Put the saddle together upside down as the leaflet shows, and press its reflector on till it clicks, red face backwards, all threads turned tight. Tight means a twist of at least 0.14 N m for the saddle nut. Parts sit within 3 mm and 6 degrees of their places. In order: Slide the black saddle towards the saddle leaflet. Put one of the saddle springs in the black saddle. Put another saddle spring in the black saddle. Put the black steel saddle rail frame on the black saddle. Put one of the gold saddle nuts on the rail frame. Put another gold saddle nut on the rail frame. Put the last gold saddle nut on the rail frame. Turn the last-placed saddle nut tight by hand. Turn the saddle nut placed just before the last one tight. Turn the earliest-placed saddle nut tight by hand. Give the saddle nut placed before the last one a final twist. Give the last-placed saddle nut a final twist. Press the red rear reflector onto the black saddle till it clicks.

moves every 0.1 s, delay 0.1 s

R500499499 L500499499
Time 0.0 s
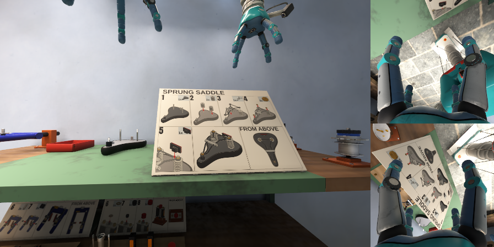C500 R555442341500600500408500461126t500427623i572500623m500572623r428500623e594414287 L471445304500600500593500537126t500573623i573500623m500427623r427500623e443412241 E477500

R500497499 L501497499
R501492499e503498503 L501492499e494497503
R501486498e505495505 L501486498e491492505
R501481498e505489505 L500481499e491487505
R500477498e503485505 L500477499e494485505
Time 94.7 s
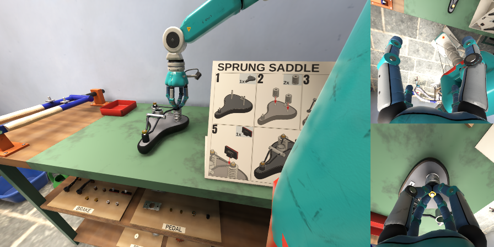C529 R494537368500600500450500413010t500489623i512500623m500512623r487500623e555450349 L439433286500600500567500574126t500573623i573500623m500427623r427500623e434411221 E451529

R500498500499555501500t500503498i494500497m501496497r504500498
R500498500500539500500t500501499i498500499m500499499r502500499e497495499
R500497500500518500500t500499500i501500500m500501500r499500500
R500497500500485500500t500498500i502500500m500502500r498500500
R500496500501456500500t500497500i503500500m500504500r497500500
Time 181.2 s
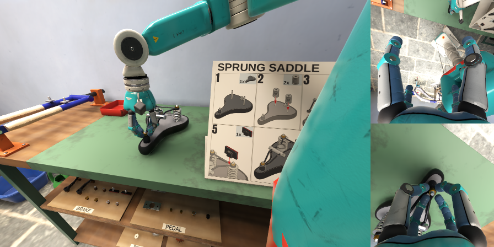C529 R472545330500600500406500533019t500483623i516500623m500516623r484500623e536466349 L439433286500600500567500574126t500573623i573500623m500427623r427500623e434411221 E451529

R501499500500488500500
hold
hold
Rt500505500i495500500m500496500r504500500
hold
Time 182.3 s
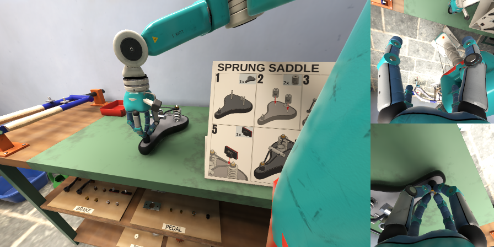C529 R471545330500600501400500504011t500488624i512500624m500512623r488500623e536465349 L439433286500600500567500574126t500573623i573500623m500427623r427500623e434411221 E451529

R501499500499553500500r506500497
R501499500500558500500e500500500
R501499499500559499500
R501499499499559499500
R501499500499559500500
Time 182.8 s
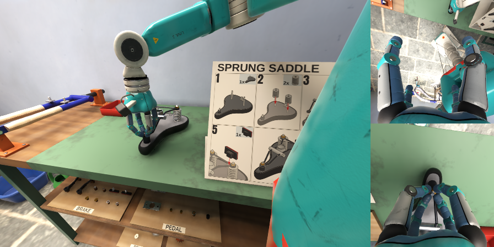C529 R472545330500600500442500582010t500488623i512500623m500512623r489500623e536466349 L439433286500600500567500574126t500573623i573500623m500427623r427500623e434411221 E451529

R501499500500559500500
R501499500500559499500e499498500
R501499500500559499500
R501499500500559500500
R501499500500559500500
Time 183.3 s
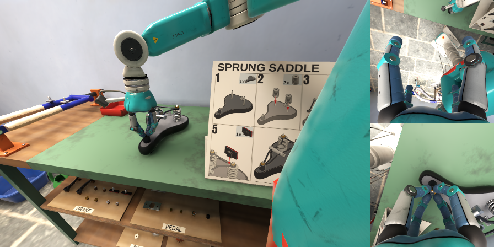C529 R472545330500600500548500588010t500488623i512500623m500512623r489500622e536466349 L439433286500600500567500574126t500573623i573500623m500427623r427500623e434411221 E451529

R501499500499559500500
R501499500499559499500
R501499500500559499500e500501500
R501499500500559499500
R501499499500559499500
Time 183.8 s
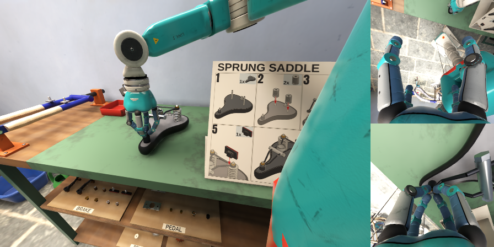C529 R471545330500600500600500496010t500488623i511500623m500512623r488500623e537468349 L439433286500600500567500574126t500573623i573500623m500427623r427500623e434411221 E451529

R501499499500559500500e500500500
R501499500500559500500i495499498r506499497
R501499500499559500500
R501499499499559499500
R501500499499559499500
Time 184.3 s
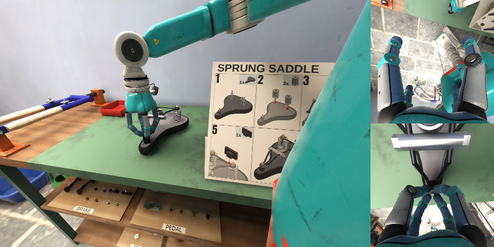C529 R471545330499600500541500409010t500488623i511500623m500512623r489500622e538469350 L439434286500600500567500574126t500573623i573500623m500427623r427500623e433411221 E451529

R501500499500549499500t500503499i497500499m500497499r503500499e499499500
R501500499500530500500t500499500i501500500m500500501r500500501
R501499499500515500500t500498500i502500500m500502500r498500500
R501498500t500497500i503500500m500503500r497500500
R500497500t500496500i504500500m500504499r496500499
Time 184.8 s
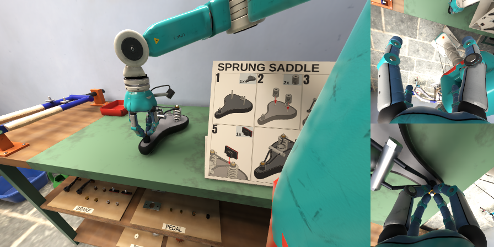C529 R472545330500600500469500405013t500487623i512500623m500513623r487500623e538469350 L439433286500600500567500574126t500573623i573500623m500427623r427500623e434411221 E451529

R500496500t500493500i507500500m500507500r493500500
R500495499i507500500
R501495499
hold
hold
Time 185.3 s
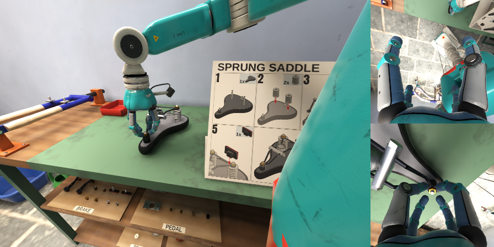C529 R472544330500600500468500405027t500480623i519500623m500520623r480500623e538468350 L439433286500600500567500574126t500573623i573500623m500427623r427500623e434411221 E451529

hold
R500494499
R500488499
R501480500
R501474500
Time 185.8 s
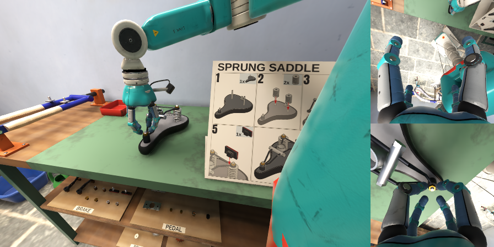C529 R472540330500600500468500405028t500480623i521500623m500521623r480500623e538467350 L439433286500600500567500574126t500573623i573500623m500427623r427500623e434411221 E451529

R500475499
R500480499
R500487499
R501492500
hold
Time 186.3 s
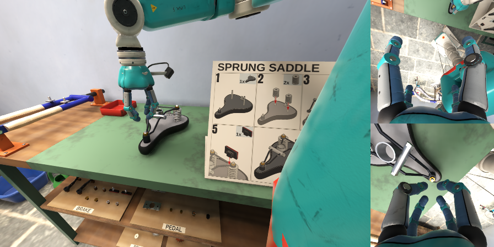C529 R472531330500600500468500405028t500480623i521500623m500521623r480500623e539461350 L439433286500600500567500574126t500573623i573500623m500427623r427500623e434411221 E451529

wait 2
Rt500497501i504500502m500503501r496500502
Rt500485504i515500504m500515504r483500504
Rt500466504i550500500m500533504r449500500
Rt500459500i566500488m500544500r434500487
Rt500464496i557500483m500539496r444500482
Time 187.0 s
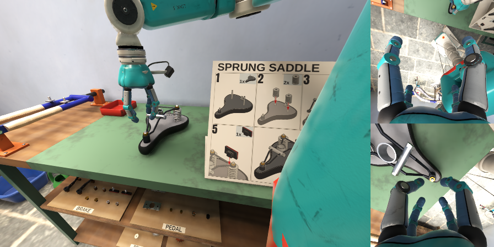C529 R472530330500600500468500405056t500464627i537500628m500534627r462500628e540461350 L439433286500600500567500574126t500573623i573500623m500427623r427500623e434411221 E451529

Rt500478495m500524495
Ri513500490r486500491
Ri506500495r493500495
Rt500499500
R500499499500498500500t500511501m500492500
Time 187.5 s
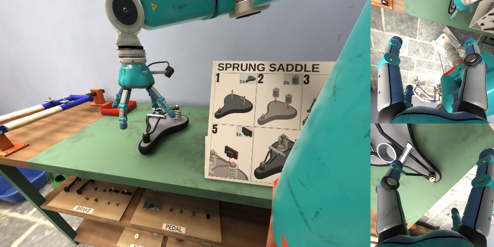C529 R472530330500600500468500405126t500428623i594500611m500572623r405500609e540461350 L439433286500600500567500574126t500573623i573500623m500427623r427500623e434411221 E451529

R500499499500493500500t500513500m500488500
R501499500500484500500t500511500m500489500
R501500500500473500500t500507499m500490499
R501501499500461501500t500506500m500489500
R500501499500452501500t500505500m500489500
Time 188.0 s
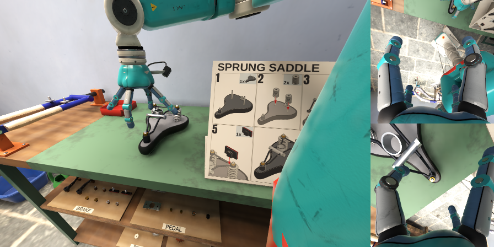C529 R472530330500600500492500400104t500441623i596500609m500559623r403500608e539462350 L439433286500600500567500574126t500573623i573500623m500427623r427500623e434411221 E451529

R500501500501448501500t500506500m500488500
R500501499501446501500t500507500m500488498e499500500
R501501499501446500500t500507499m500488494
R501501499500446500500t500507500m500488491
R501502499500446501500t500508499m500488490
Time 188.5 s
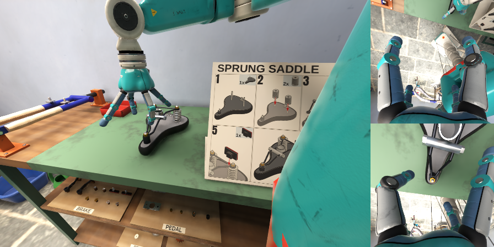C529 R471532330500600500578500437077t500451623i596500609m500541621r403500608e539463350 L439434286500600500567500574126t500573623i573500623m500427623r427500623e433411220 E451529

R501501500500445501500t500508497m500489493
R501501500500445501500t500510493m500489496
R500501499500446501500t500511490m500490499e498499499
R500501499501446501500t500511491m500494499
R501501499501446501500t500509495m500495500
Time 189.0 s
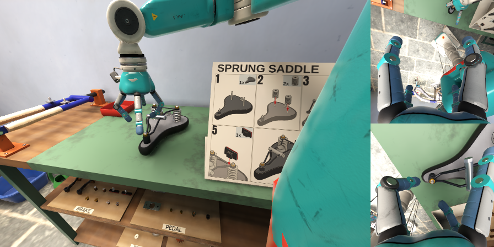C529 R471534330500600500594500534045t500465617i596500609m500524611r403500608e539464350 L439433286500600500567500574126t500573623i573500623m500427623r427500623e433411221 E451529

R501501500500446501500t500507498m500495500
R501502500500446500500t500505499
R501502499500446500500t500505500
R500501499500446501500t500507500e500499500
R500503499500452501500t500505500
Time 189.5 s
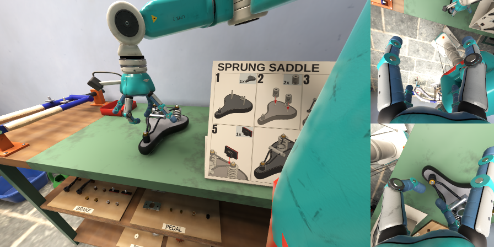C529 R472535330500600500520500598028t500477611i596500609m500517611r403500608e539465350 L439433286500600500567500574126t500573623i573500623m500427623r427500623e434411221 E451529

R501507500501463501500t500505500
R501512499500476500500t500500499m500497498r501500501
R501516499500490500500t500502500m500499500r501500500
R501516499t500501500
R501511500m500501501r499500499
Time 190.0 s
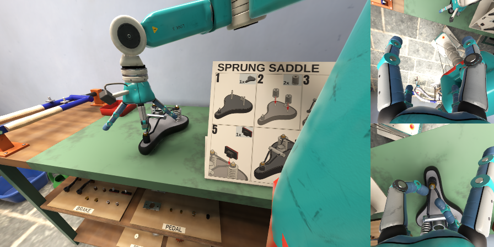C529 R472541330500600500462500592020t500482611i596500609m500516610r404500609e538467350 L439433286500600500567500574126t500573623i573500623m500427623r427500623e434411221 E451529

R500504500r497500497
Rr497500497
R501499499r497500497
Rr498500498
Rr498500498
R501501499
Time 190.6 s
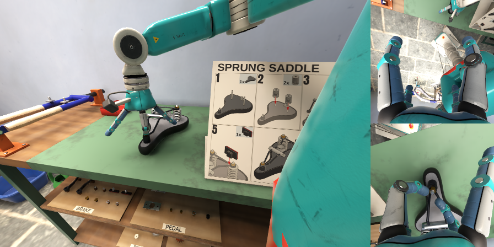C529 R472544330500600500462500593020t500483611i596500609m500516611r406500611e538469349 L439433286500600500567500574126t500573623i573500623m500427623r427500623e434411221 E451529

R500505499
R500507499r498500498
R501506499
R501504499r498500498
R500502499r498500498
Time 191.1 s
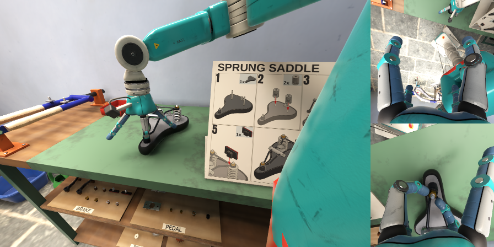C529 R472547330500600500462500593020t500483611i596500609m500516611r408500612e537471349 L439433286500600500567500574126t500573623i573500623m500427623r427500623e434411221 E451529

Rt500505500m500495500r496500496
hold
R501499499t500505500m500495500
Rt500505500m500495500
Rt500505500m500500499
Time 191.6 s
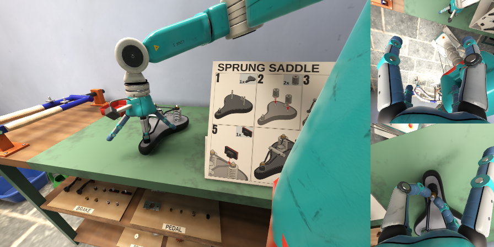C529 R471548330500600500462500593010t500489611i596500609m500512612r408500612e537472349 L439433286500600500567500574126t500573623i573500623m500427623r427500623e434411221 E451529

Rt500504496m500491494
Rt500513487i498500502m500477479r498500498
Rt500520477i495500504m500469463r501500501
R501499500500504500500t500522476i493500505m500468459r503500502
R501499500500512500500i494500504r504500503
R501499500500522500500i495500504r504500503
R501499500500532500500t500522475i494500504m500468458r506500504
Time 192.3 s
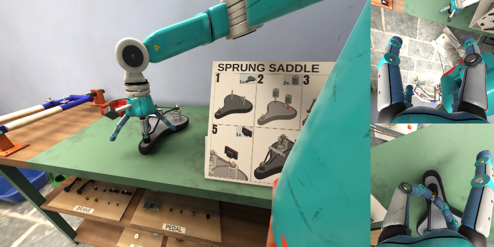C529 R471548330500600500470500595008t500491611i589500614m500512611r411500615e537472349 L439433286500600500567500574126t500573623i573500623m500427623r427500623e434411221 E451529

R501499500500538499500r504500503
R501499500500539499500i494500504
R501499500500537500500i494500503r501500501e500499500
R501499500500534500500i494500503r500500499
R501499499500530500500
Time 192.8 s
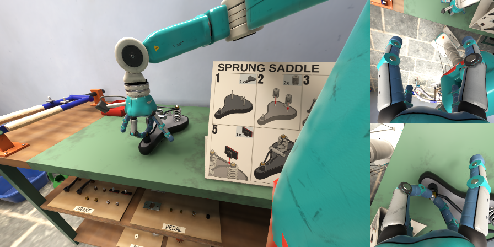C529 R471548330500600500535500594008t500490611i582500619m500512612r416500618e538473349 L439433286500600500567500574126t500573623i573500623m500427623r427500623e434411221 E451529

R501499499500526500500i496500502r499500500
R501499499500521500500r505500503
R501499499500518499500
R501500500500514499500m500468457r504500502
R501500500500511500500
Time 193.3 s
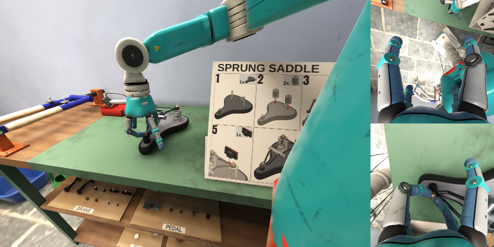C529 R471548330500600500572500570009t500490611i576500622m500512612r419500620e538473349 L439433286500600500567500574126t500573623i573500623m500427623r427500623e433411221 E451529

R501500500500507500500t500523473r501500500
Rr502500501
R501500500
Rr503500501
hold
Rt500514488m500478481r501500500
R501499500t500500499m500499500r498500499
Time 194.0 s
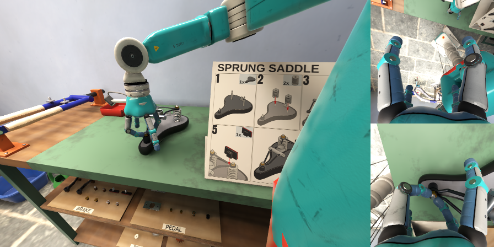C529 R471548330500600500578500562009t500490612i576500622m500512612r424500622e538473349 L439433286500600500567500574126t500573623i573500623m500427623r427500623e433411221 E451529

Rt500498500m500501500
R501498500t500497500m500503500
R500495500t500496500m500504500r499500500
R500490500t500495500i506500497m500505500r494500497
R500483499t500496499i512500493m500503499r490500494
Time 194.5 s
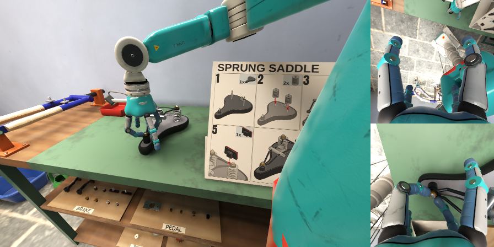C529 R472547330501600500579499562014t500486612i576500622m500514612r422500621e538473349 L439433286500600500567500574126t500573623i573500623m500427623r427500623e433411221 E451529

R500475499t500498499r489500493
R500472504500503500500i511500493r489500492
R500473513500509500500i510500493r491500494
R499481527500516500500i508500494r494500495
R498491544500524500500i505500495r496500496
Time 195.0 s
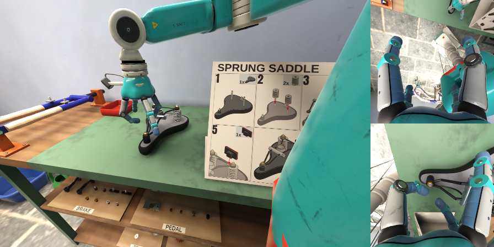C529 R471536333500600500582500557021t500483611i590500613m500517611r408500612e540467350 L439433286500600500567500574126t500573623i573500623m500427623r427500623e433411221 E451529

R497497555500529500500i503500497
R497499559500531500500r498500498
R497500557500530500500r498500498
R498500552500527500500r498500498
R499502541501522500500
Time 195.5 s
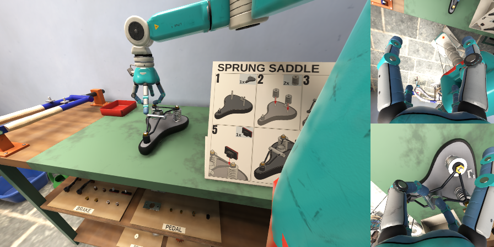C529 R470534361500600499600500508021t500483611i596500609m500517611r408500612e540467350 L439433286500600500567500574126t500573623i573500623m500427623r427500623e433411220 E451529

R499505526501515500500r496500496
R500507513501509500500
R500505504501504500500
R501502500
R501500499
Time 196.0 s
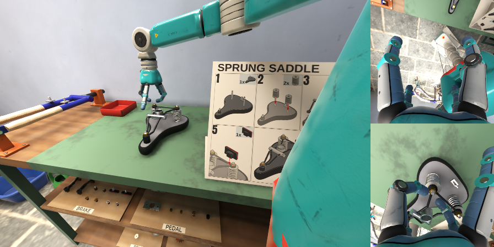C529 R469536374500600500598500482021t500483611i596500609m500517611r408500612e536470349 L439433286500600500567500574126t500573623i573500623m500427623r427500623e433411220 E451529

hold
hold
R501502499500501500500
R502505499
R502506499
R501505499
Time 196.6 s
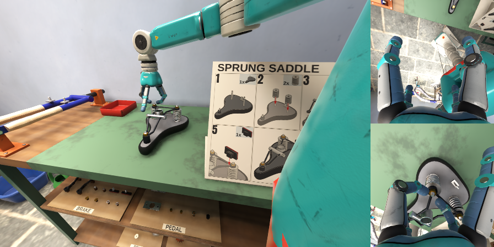C529 R469538374500600500598500481021t500483611i596500609m500517611r408500612e536471349 L439433286500600500567500574126t500573623i573500623m500427623r427500623e433411221 E451529

R501503499
R501501499t500504500m500496500
Rt500505500m500495500
Rm500495500
Rt500504500m500495500
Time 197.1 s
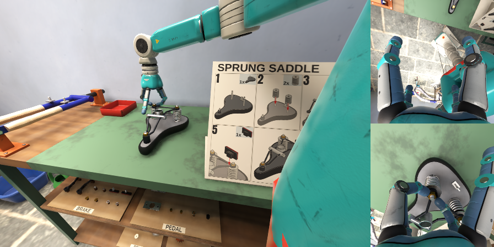C529 R469540374500600500598500481015t500486611i596500609m500515611r408500612e536472349 L439433286500600500567500574126t500573623i573500623m500427623r427500623e433411221 E451529

Rt500504500m500495500
Rt500499500m500499499
Rt500509492i499500502m500485487r497500498
Rt500518483i497500503m500474471r499500500
R500499500500501500500t500523476i495500504m500470461r503500502
R500499500500508500500i495500504r506500504
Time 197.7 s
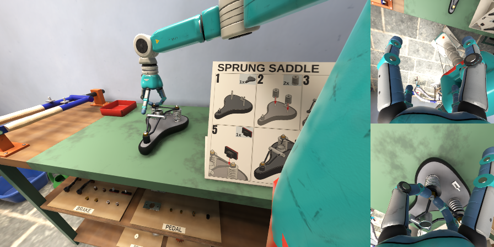C529 R469540374500600500598500481008t500489610i595500609m500511610r407500611e536472349 L439433286500600500567500574126t500573623i573500623m500427623r427500623e433411220 E451529

R501499500500516500500i495500504m500469460r505500504
R501499500500526500500i495500504m500468460r503500502
R501499499500535500500i494500504
R501499499500539500500e500495500
R501499500500538500500t500522475i494500504m500469459r502500501
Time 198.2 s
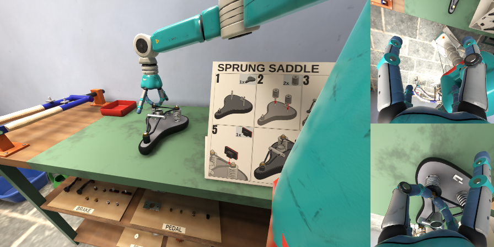C529 R469540374500600500584500446008t500490611i588500615m500511611r415500618e536472349 L439433286500600500567500574126t500573623i573500623m500427623r427500623e433411221 E451529

R500499500500535500500i494500503r503500502
R501499500500532500500
R501499500500528500500i495500503r503500501
R500499500500523500500i495500502r501500500
R500499500500519500500
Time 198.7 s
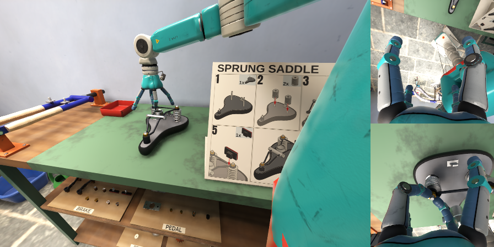C529 R469541374500600500536500407008t500490611i580500620m500511611r418500619e535471349 L439434286500600500567500574126t500573623i573500623m500427623r427500623e433411220 E451529

R501499499500516500500r503500502
R500499500500512500500
R500499500500508500500
R500499499500505500500r501500500
hold
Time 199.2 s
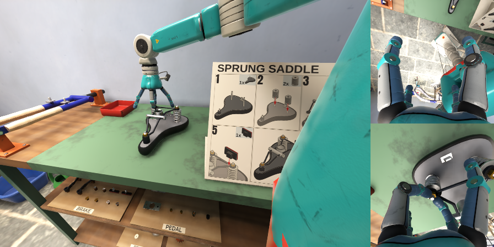C529 R469541374500600500511500401008t500490611i575500622m500511611r421500621e535471349 L439434286500600500567500574126t500573623i573500623m500427623r427500623e433411220 E451529

hold
Rr502500500
Rt500519481m500472470r502500501
Rt500507495m500488492r500500501
Rt500499500m500501500r499500500
R501498499t500498500m500502500
R501496500t500496500m500504500
